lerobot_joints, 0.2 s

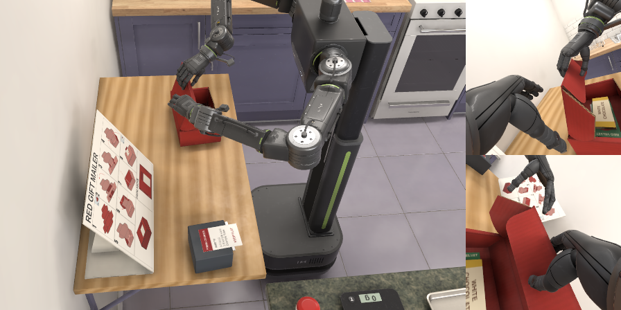R joints 99 36 -110 122 27 -51 68, 511 -8 182, 39 4 -92, 66 68 31, 37, tips 14 15 104, 17 68 105, 4 61 105, -10 60 103, -23 62 92. L joints 77 65 -86 104 132 -31 -40, 523 152 199, 6 -51 -86, -57 69 -44, 81, tips 13 11 103, 18 -89 104, 3 -90 105, -11 -90 102, -24 -88 86. Torso joints 820. Base. Camera 565 1305 1200, -12 -68 -72, -99 12 5
{"right_j1.pos": 99.0, "right_j2.pos": 35.8, "right_j3.pos": -110.4, "right_j4.pos": 122.5, "right_j5.pos": 27.4, "right_j6.pos": -50.7, "right_j7.pos": 68.0, "right_grip.pos": 46, "right_thumb_x.pos": 13.9, "right_thumb_y.pos": 14.9, "right_thumb_z.pos": 104.2, "right_index_x.pos": 17.1, "right_index_y.pos": 67.9, "right_index_z.pos": 105.3, "right_middle_x.pos": 3.6, "right_middle_y.pos": 61.1, "right_middle_z.pos": 105.1, "right_ring_x.pos": -10.3, "right_ring_y.pos": 60.2, "right_ring_z.pos": 102.6, "right_little_x.pos": -23.0, "right_little_y.pos": 61.9, "right_little_z.pos": 91.7, "left_j1.pos": 77.4, "left_j2.pos": 64.7, "left_j3.pos": -85.6, "left_j4.pos": 104.0, "left_j5.pos": 131.9, "left_j6.pos": -31.0, "left_j7.pos": -39.9, "left_grip.pos": 100, "left_thumb_x.pos": 12.7, "left_thumb_y.pos": 10.7, "left_thumb_z.pos": 103.1, "left_index_x.pos": 17.7, "left_index_y.pos": -89.3, "left_index_z.pos": 104.1, "left_middle_x.pos": 3.3, "left_middle_y.pos": -89.8, "left_middle_z.pos": 105.4, "left_ring_x.pos": -10.8, "left_ring_y.pos": -89.9, "left_ring_z.pos": 102.2, "left_little_x.pos": -23.8, "left_little_y.pos": -87.6, "left_little_z.pos": 85.9, "t1.pos": 820.3, "forward.pos": 0.0, "left.pos": 0.0, "turn_left.pos": 0.0}

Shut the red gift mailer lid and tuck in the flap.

{"right_j1.pos": 98.4, "right_j2.pos": 35.8, "right_j3.pos": -110.5, "right_j4.pos": 122.4, "right_j5.pos": 25.8, "right_j6.pos": -51.1, "right_j7.pos": 68.3, "right_grip.pos": 41, "right_thumb_x.pos": 12.9, "right_thumb_y.pos": 14.9, "right_thumb_z.pos": 104.2, "right_index_x.pos": 17.1, "right_index_y.pos": 62.9, "right_index_z.pos": 105.3, "right_middle_x.pos": 3.6, "right_middle_y.pos": 60.6, "right_middle_z.pos": 105.2, "right_ring_x.pos": -10.3, "right_ring_y.pos": 58.8, "right_ring_z.pos": 102.6, "right_little_x.pos": -23.0, "right_little_y.pos": 60.4, "right_little_z.pos": 91.7, "left_j1.pos": 77.4, "left_j2.pos": 64.6, "left_j3.pos": -85.6, "left_j4.pos": 104.0, "left_j5.pos": 131.9, "left_j6.pos": -31.0, "left_j7.pos": -39.9, "left_grip.pos": 100, "left_thumb_x.pos": 12.5, "left_thumb_y.pos": 10.7, "left_thumb_z.pos": 103.1, "left_index_x.pos": 18.6, "left_index_y.pos": -89.7, "left_index_z.pos": 104.3, "left_middle_x.pos": 3.3, "left_middle_y.pos": -89.9, "left_middle_z.pos": 105.4, "left_ring_x.pos": -10.7, "left_ring_y.pos": -89.4, "left_ring_z.pos": 102.3, "left_little_x.pos": -23.8, "left_little_y.pos": -87.8, "left_little_z.pos": 86.1, "t1.pos": 820.2, "forward.pos": 0.0, "left.pos": -0.1, "turn_left.pos": 0.0}
